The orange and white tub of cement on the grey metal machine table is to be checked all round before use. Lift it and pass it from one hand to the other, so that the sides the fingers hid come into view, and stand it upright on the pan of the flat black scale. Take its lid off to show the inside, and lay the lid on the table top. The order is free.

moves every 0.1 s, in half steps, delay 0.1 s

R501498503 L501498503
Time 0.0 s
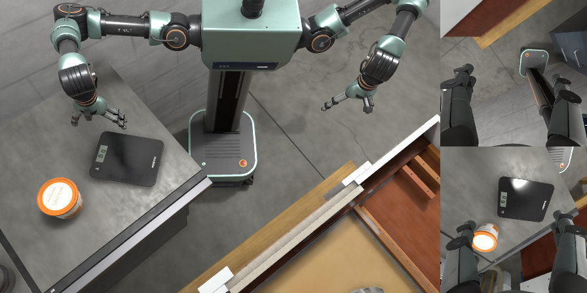C566 R424749376500600500600500505126t500425646i512574647m488574647e400719446 L623749400500600500400500495126t500575645i512426647m488426647e655675472

E510500
E534499
L501500503 E567497
E600495
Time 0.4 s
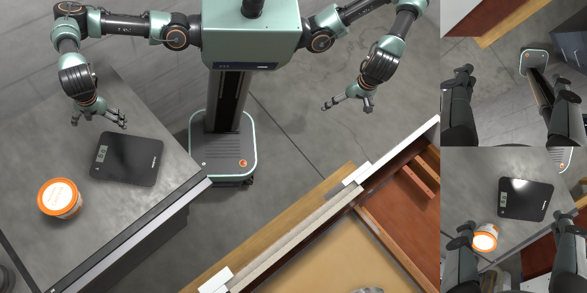C566 R424749376500600500600500505126t500425646i512574647m488574647e400718447 L623749400500600500400500495126t500575645i512426647m488426647e655675472

E623494
E632494
E623495
E599496
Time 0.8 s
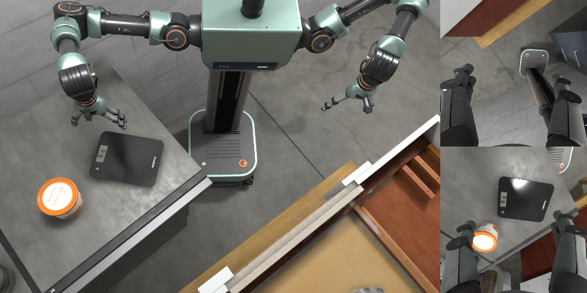C566 R424749376500600500600500505126t500425646i512574647m488574647e400718447 L623749400500600500400500495126t500575645i512426647m488426647e655675472

E564497
hold
hold
hold
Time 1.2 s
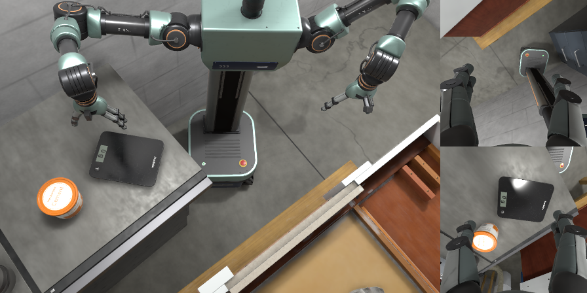C566 R424749376500600500600500505126t500425646i512574647m488574647e400718447 L623749400500600500400500495126t500575645i512426647m488426647e655675472

hold
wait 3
Rt500497498i500504498m500504498
Rt500488493i500513494m500513494
Rt500479486i500522487m500522487
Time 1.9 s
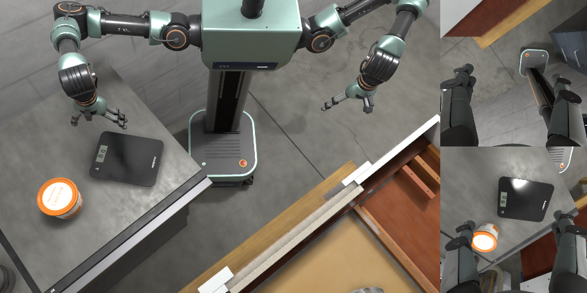C566 R424749376500600500600500505126t500421643i512578645m488578645e400718447 L623749400500600500400500495126t500575645i512426647m488426647e655675472

Rt500477483i500523485m500523485
Rt500484486i500517487m500517487
hold
hold
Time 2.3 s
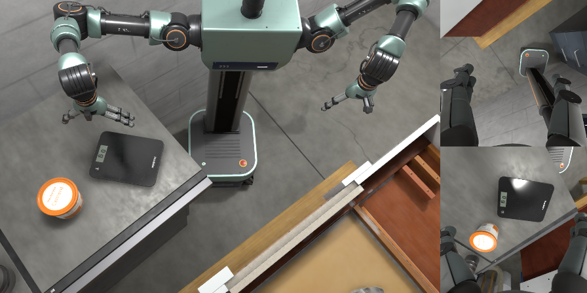C566 R424749376500600500600500505126t500399626i512601630m488601630e400718447 L623749400500600500400500495126t500575645i512426647m488426647e655675472

hold
R495502498498496501500t500502502i500497502m500497502
R488510489497492499500t500510510i500488508m500488508
R474520475495486498500t500511510i500487508m500487508e497554478
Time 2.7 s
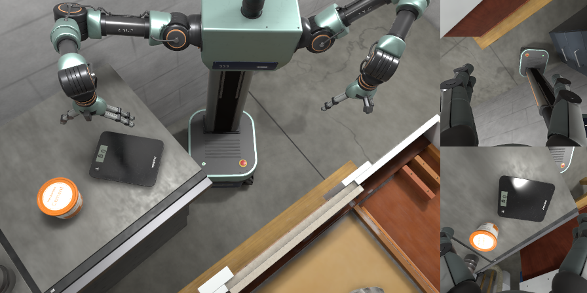C566 R423750375500600499600500508126t500402629i512597632m488597632e400721446 L623749400500600500400500495126t500575645i512426647m488426647e655675472

R461526460490482497500t500512510i500488508m500488508e498554475
R450534447486476496500i500491506m500491506e500524487
R439540439484470497500t500507505e502460512
R438538437483472500500t500506504i500494504m500494504
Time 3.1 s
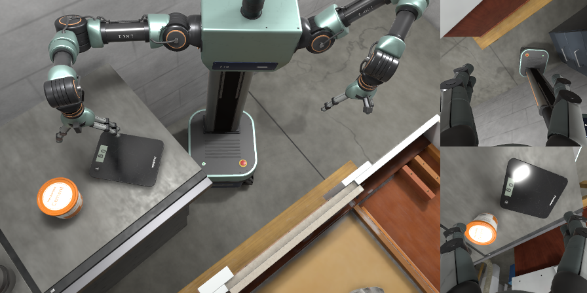C566 R412758363505600491597498525126t500414639i512585640m488585640e399724444 L623749400500600500400500495126t500575645i512426647m488426647e655675472

R442534435481474500500t500507503i500495502m500495502
R449532433481476500500t500502501i500498501m500498501
R448534429484478501500t500506503i500495502m500495502
R449538426488480502500t500499500i500500501m500500501
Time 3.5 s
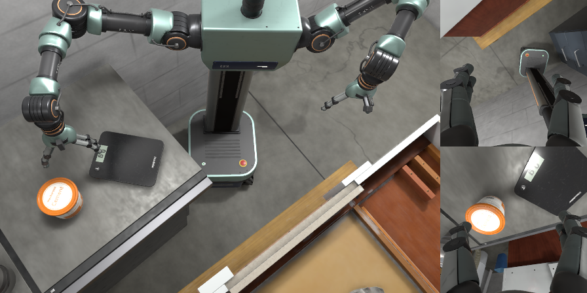C566 R400766349507598481590502543126t500419642i512580643m488580643e404704439 L623749401500600500400500495126t500575645i512426647m488426647e655675472

R457540430492480503500t500504502i500496502m500496502
R463540436497482503500t500497498i500502499m500502499
R469542445501482504500t500498499
R473540452508482504500
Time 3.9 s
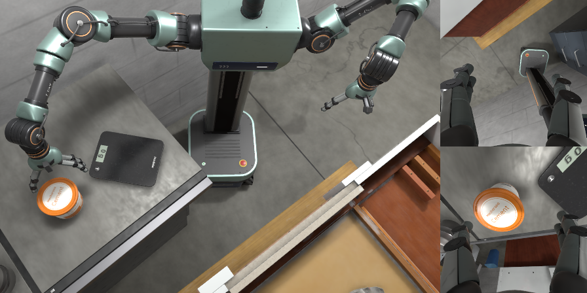C566 R391775335509598481584503555126t500419642i512580643m488580643e415697418 L623749400500600500400500495126t500575645i512426647m488426647e655675472

R480534460510480503500
R488522472510480505500
R490510484510484505500
R494500494508488504500
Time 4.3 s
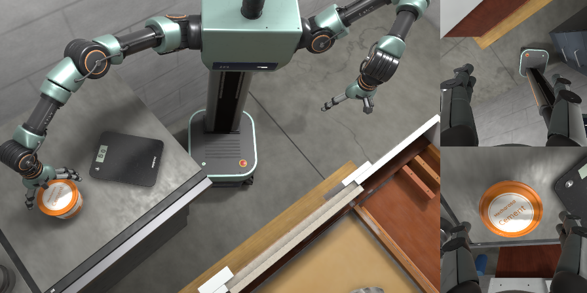C566 R387781328508599490575500566126t500418642i512581643m488581643e424706400 L623749400500600500400500495126t500575645i512426647m488426647e655675472

R498498501
R501498504501498502500
hold
hold
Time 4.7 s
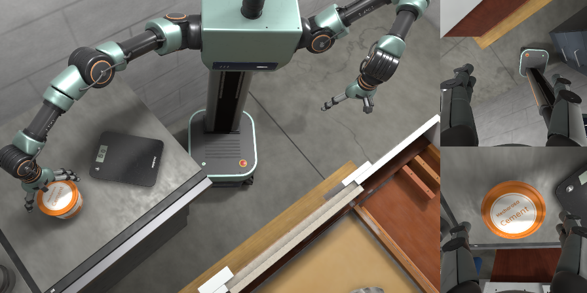C566 R387781328507599492573500568126t500418642i512581643m488581643e425707399 L623749400500600500400500495126t500575645i512426647m488426647e655675472

hold
hold
R501496504
R502494506
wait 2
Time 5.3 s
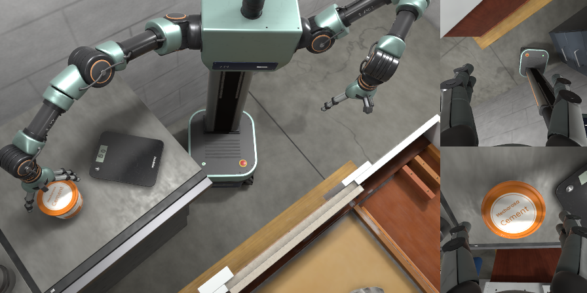C566 R387781328507599492573500568126t500418642i512581643m488581643e425707399 L623749400500600500400500495126t500575645i512426647m488426647e655675472

hold
R503508501
R503518501t500506503i500497502m500497502
R503530501t500507504i500496503m500496503
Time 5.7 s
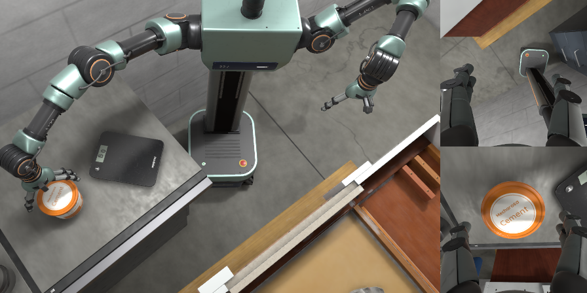C566 R387782328507599492573500568126t500419642i512581643m488581643e425708398 L623749400500600500400500495126t500575645i512426647m488426647e655675472

R502538499
R502532499i500495503m500495503
R503516501t500502500i500493502m500493502
Rt500502500i500493501m500493501
